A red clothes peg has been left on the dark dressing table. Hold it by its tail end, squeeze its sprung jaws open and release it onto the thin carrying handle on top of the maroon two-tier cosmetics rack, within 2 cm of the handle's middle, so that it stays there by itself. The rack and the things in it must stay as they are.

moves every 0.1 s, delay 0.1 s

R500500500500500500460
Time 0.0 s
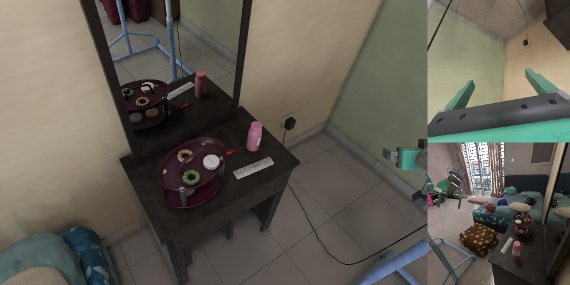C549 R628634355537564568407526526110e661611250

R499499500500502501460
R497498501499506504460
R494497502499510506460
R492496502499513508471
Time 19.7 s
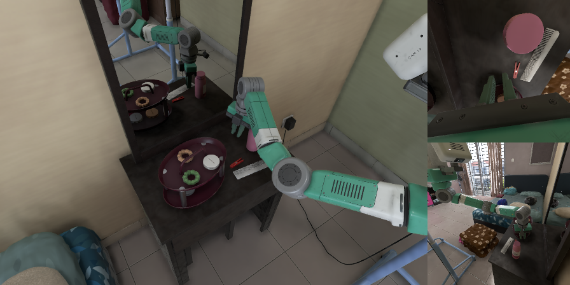C549 R523699430486599501580512441026e555654348

R515519479499513502500
R513528482499515502500
R510535486499515502500
R506536491499510502500
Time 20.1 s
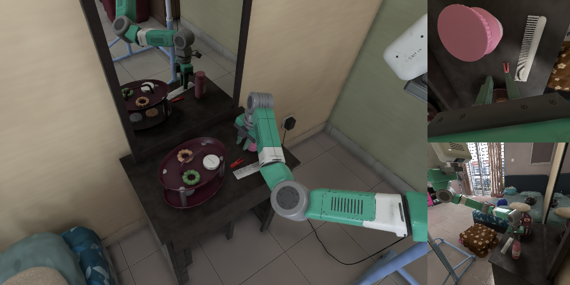C549 R529709421483598503565514425026e554664337

R504534495e505513491
R502529498e505509496
R500524499e505508498
R500517500e504506499
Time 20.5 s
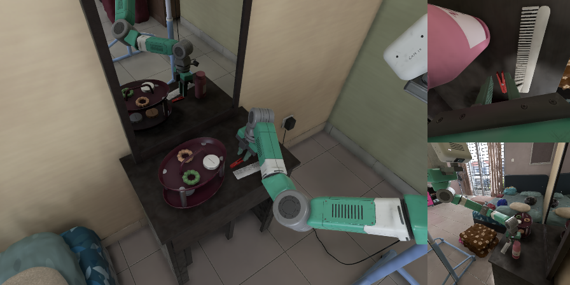C549 R530723419482598503560514421026e556670332

R500511500e503504499
R500506500e502502499
hold
hold
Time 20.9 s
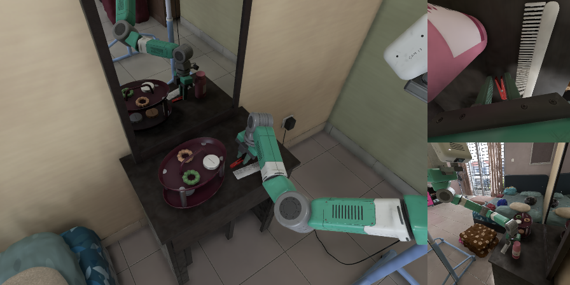C549 R530727419482598503560514421026e558672332

R500500500500500500484
hold
hold
hold
R500498500
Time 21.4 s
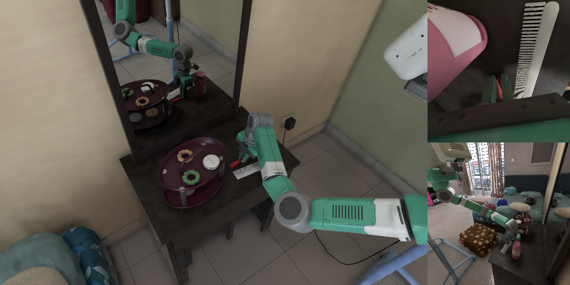C549 R530727419481598503560514421012e557672332

R500485499
R499470499501499500500
R497469500505494503500
R497476501507490506500
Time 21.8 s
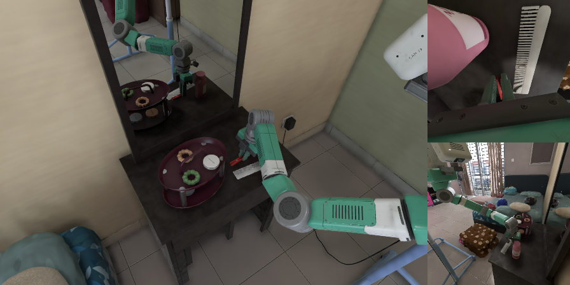C549 R530720419481598504561514422012e556671332

R499488500505493504500
hold
hold
R500500500
